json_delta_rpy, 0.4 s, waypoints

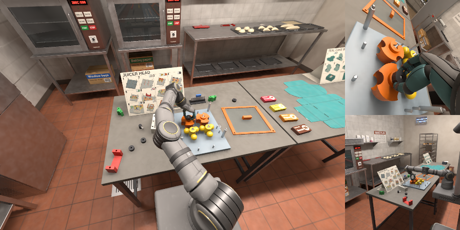R 549 -69 93, 2 1 -100, -56 -83 -2, 24, tips 10 21 104, 17 58 105, 3 58 105. Base. Head -12 47. Camera 17 144 713, 67 -14 -73, -20 -98 0

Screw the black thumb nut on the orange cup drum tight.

{"arm": {"position": {"x": -1.3, "y": 1.3, "z": 0.4}, "rotation": {"roll": -0.6, "pitch": 1.1, "yaw": -15.9}, "grip": 0.11, "thumb": {"thumb_x": 7.0, "thumb_y": 9.7, "thumb_z": -1.9}, "index": {"index_x": 0.4, "index_y": -9.1, "index_z": -2.0}, "middle": {"middle_x": 1.0, "middle_y": -5.3, "middle_z": -2.1}}, "base": {"forward": 0.3, "left": -1.1, "turn_left": 0.0}}
